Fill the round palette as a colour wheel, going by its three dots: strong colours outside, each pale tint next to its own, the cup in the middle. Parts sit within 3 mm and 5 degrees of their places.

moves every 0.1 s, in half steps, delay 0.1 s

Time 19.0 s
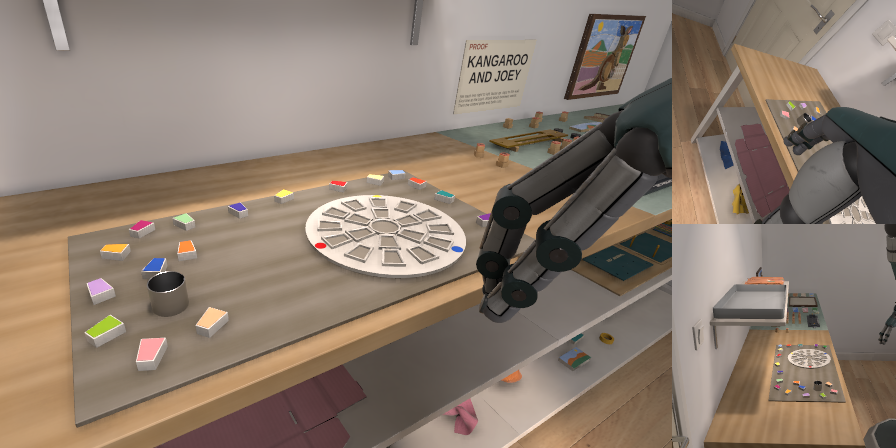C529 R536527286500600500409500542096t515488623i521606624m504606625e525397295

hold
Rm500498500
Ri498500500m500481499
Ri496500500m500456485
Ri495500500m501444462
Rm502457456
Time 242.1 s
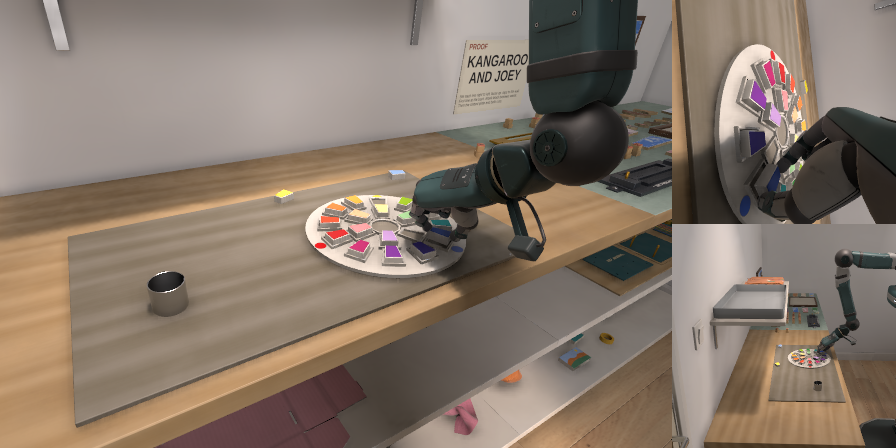C529 R542568380522584550413494550014t515528625i516568625m506545567e549438359

R500504500t500501500i500499500
Rt500499500i500501500
Rt500497500i500503500
Rt500496500i500504500
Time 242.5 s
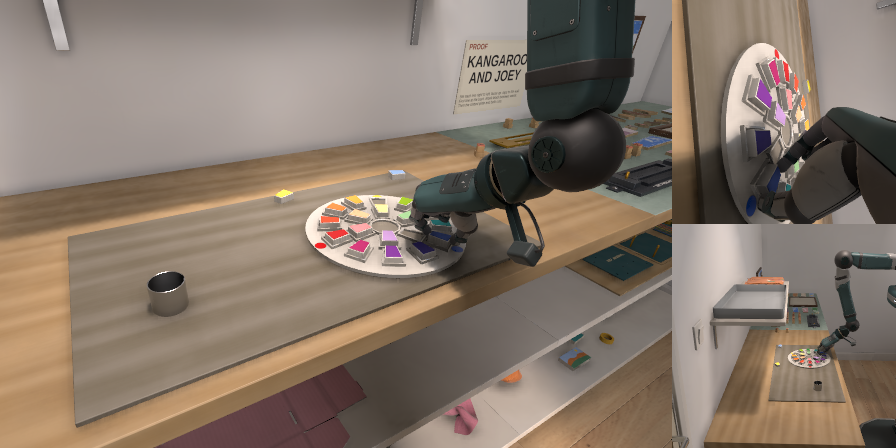C529 R543570380522584549413494550015t515527625i515569625m506545567e549439359

hold
Rt500496500i500499500m500499503
Rt500498500i500499500m500499505
Rm500500505
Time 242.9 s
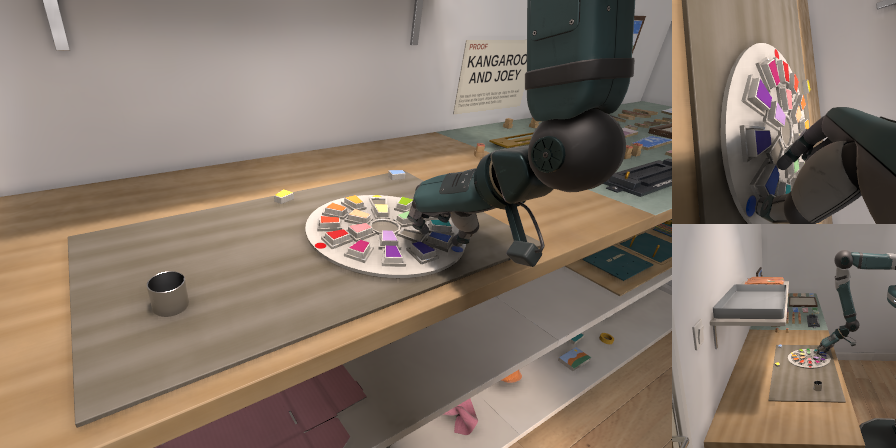C529 R542570380522584549413494550020t515523625i515573625m506544567e549439359

Rm500500504
hold
Rm500500502
hold
R500498500m500500501
R500488500
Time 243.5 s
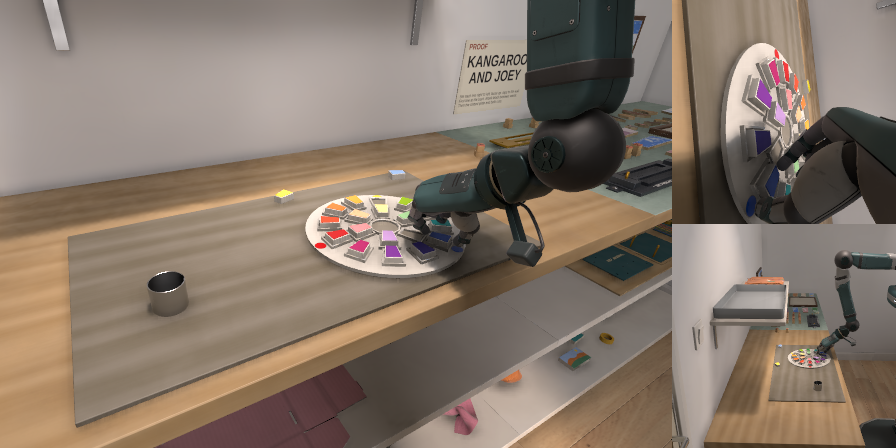C529 R542570380522584549413494550021t515522625i515572625m506544573e549439359

R500476503t500502500
R498468517496506502500t500506499i500496499m500500499
R497468540489514506500t500502500i500497500m500500501
R494474577480526511500t500505499i500496500m499500500
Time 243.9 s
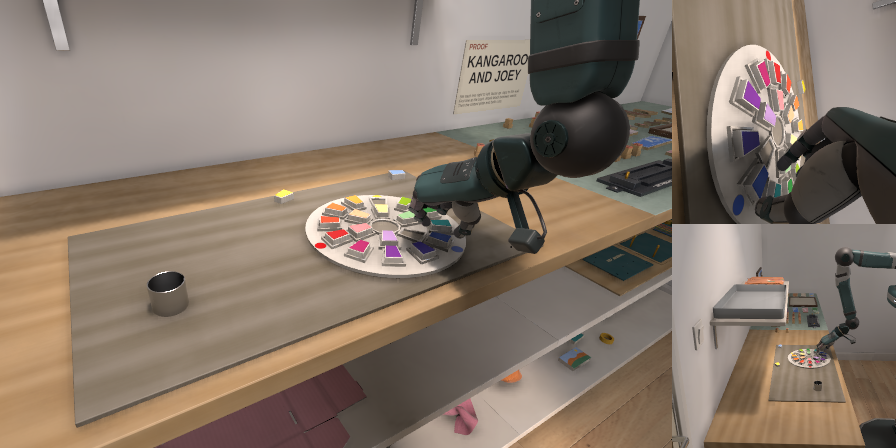C529 R542565381523585548414494551019t515524625i515571625m506543574e550434358

R491482611473538519500t500499500i500500501m500500501
R490488637471546525500
R491492648471550528500i500501500
R492498652475552529500
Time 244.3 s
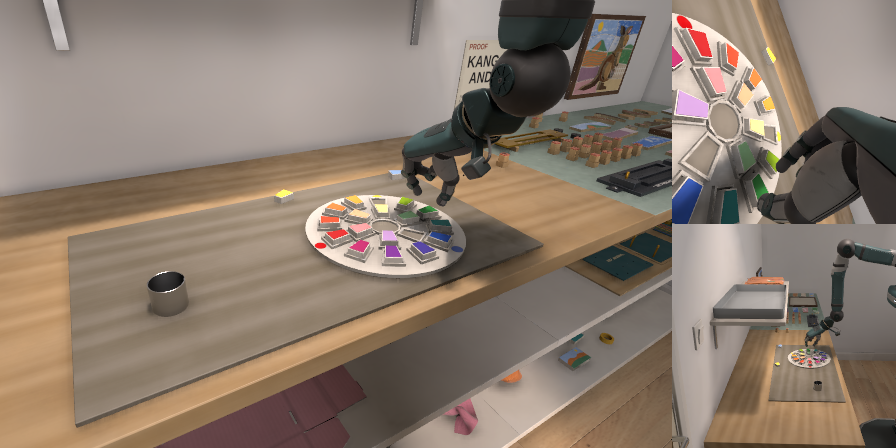C529 R540562401520594527430494571016t515526624i515569626m506543574e556425359

R492504649478552528500
R493512639482548530500
R495516625488542526500
R498524588494530519500
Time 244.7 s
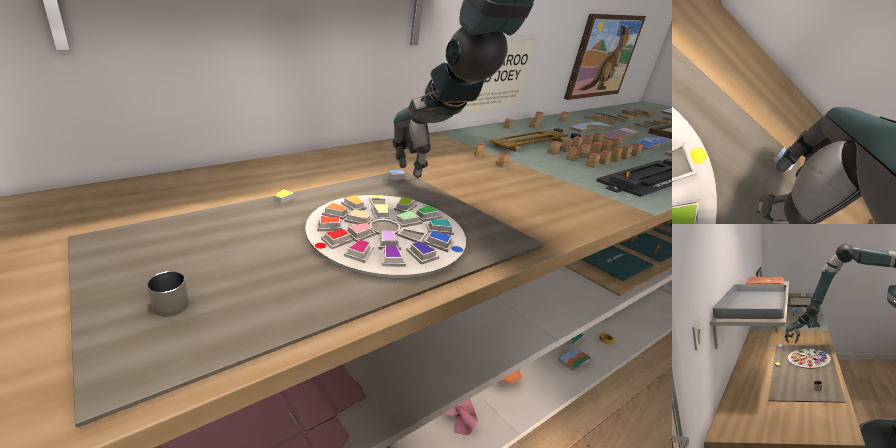C529 R538563432506600505462497592017t515525624i516569625m507543574e562434363

R498528554498518511500
R499522523500508506500
hold
hold
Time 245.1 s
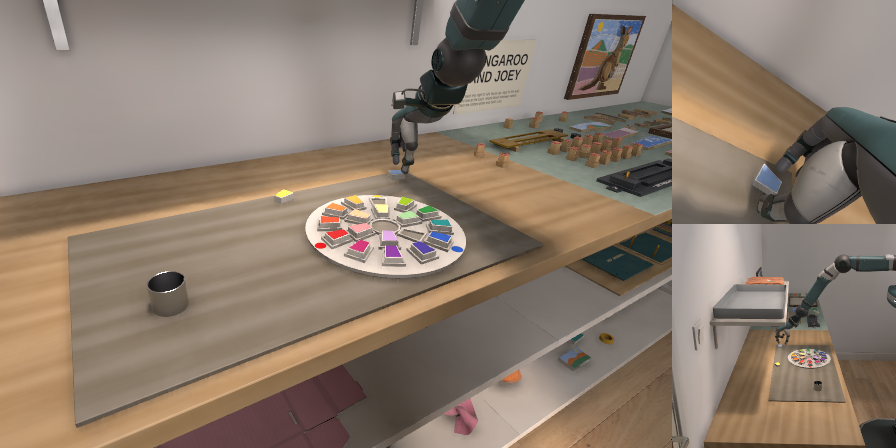C529 R537567445496600501477498597017t515525624i516569625m507543574e564446365

R501500498500500500500
hold
hold
R496506510
R494512519
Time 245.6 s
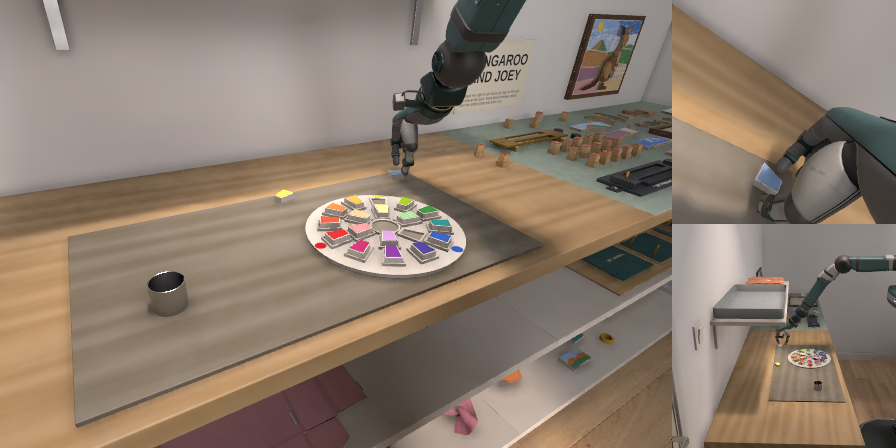C529 R537568445496600502477498597017t515525624i516569625m507543574e564446365

R494518516
R498518506t500505500i499495500
R500514500
R501508498t500505500i500495500
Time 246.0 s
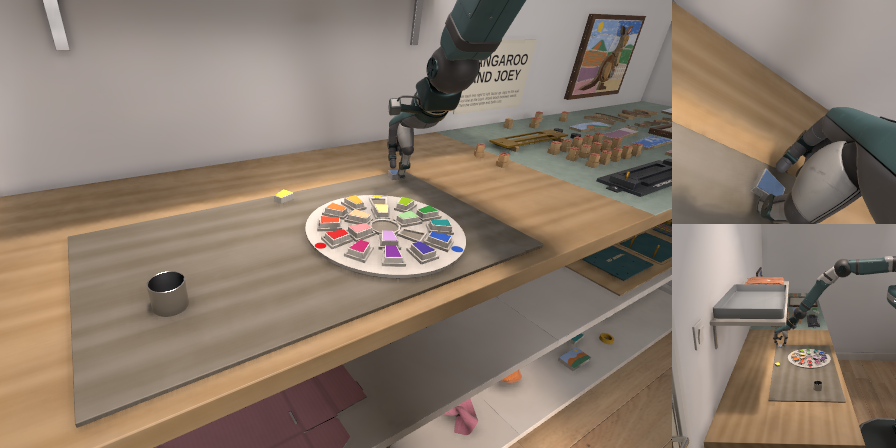C529 R536571448496600501477498597016t515525624i515569626m507543574e564452365

R500504500t500505500i501494500
R500504500t500504500i501494500
Rt500502500i500496500
R500502500501498498500t500503499i500496499m500500499
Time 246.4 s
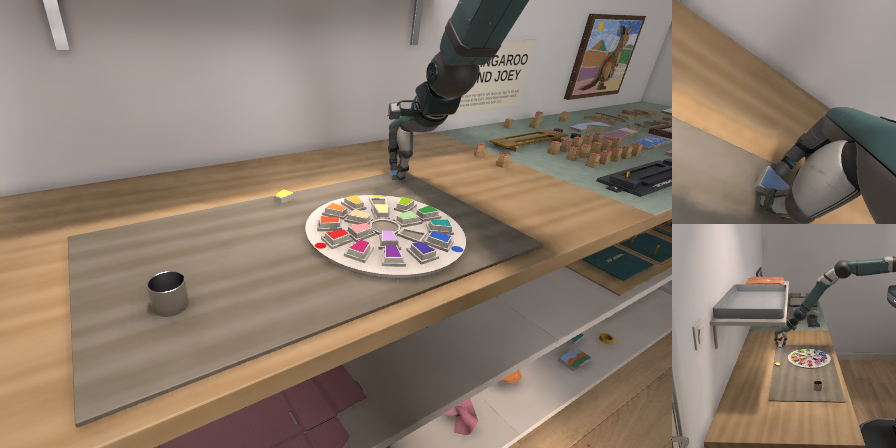C529 R536572448496600502477497597008t515530625i515563626m507543574e564453365

R498502499505482488500t501505498i501495498m500500497
R495502496508464475500t500508498i501493498
R493502496517446462500i501493498m500500497
R492504493527434454500t500507499m500500497
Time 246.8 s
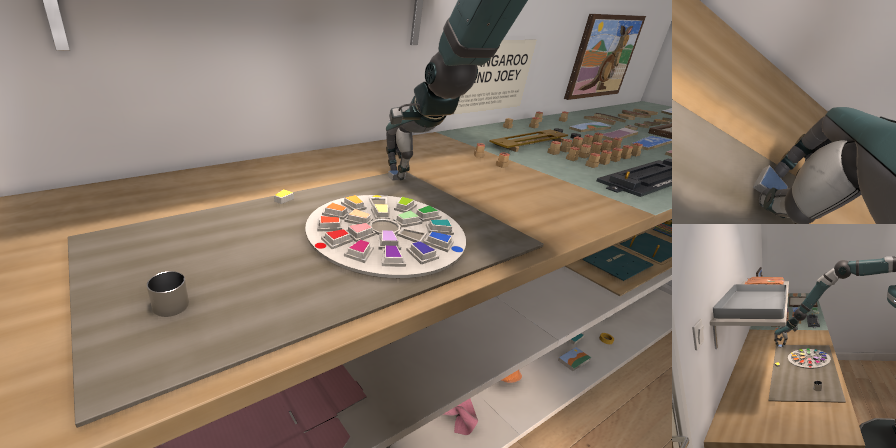C529 R536572447505600505465497594007t515531624i515562626m507544572e563453364

R492506491536432449500m500500497
R495508488543434450500
R496508489547446458500m500500497
R498508490542460467500t501505499i501495499m500500498
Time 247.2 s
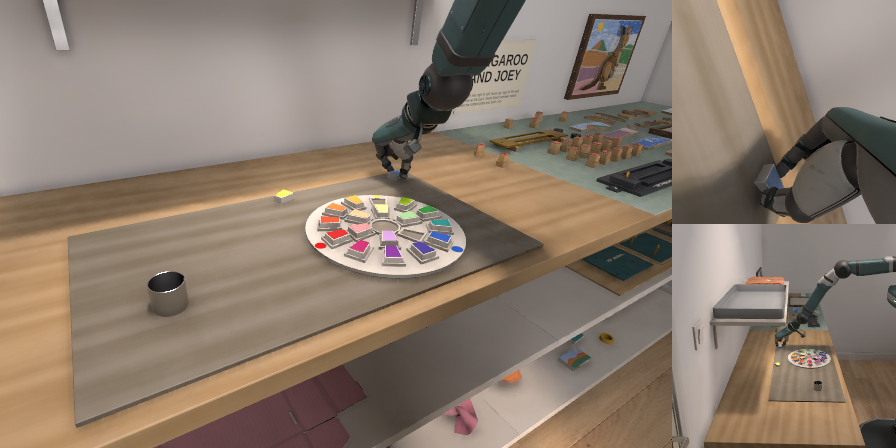C529 R536572447528589537425497566006t515531625i515562626m507544569e560452364

R500504494527478481500t500502500i500498500m499500500
R501500498t500499500i500501500m500500502
R502488501t500497500i500503500
R502478501t500501500i500499500
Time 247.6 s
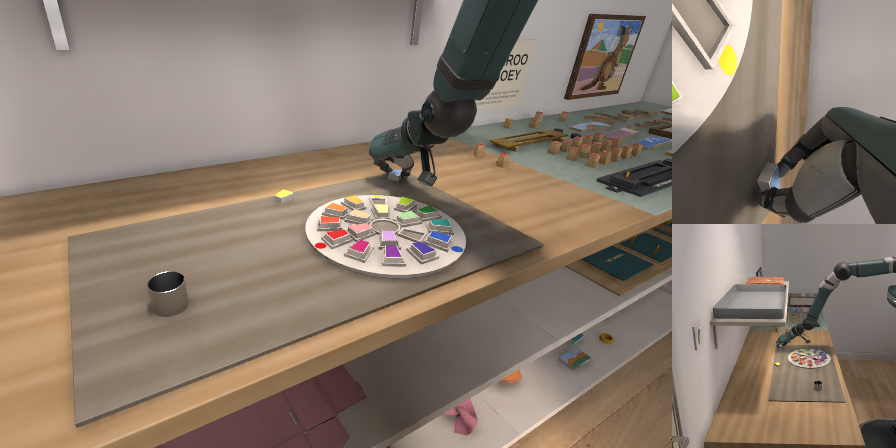C529 R535572447532574559413498550008t515531625i515563626m506544568e559455363

R502480501495504503500t500499500i500501500
R502490501486510509500t500491500i500508500m500500502
R502494504476520516500t500489499i500511499
R502494504468530525500m500499503
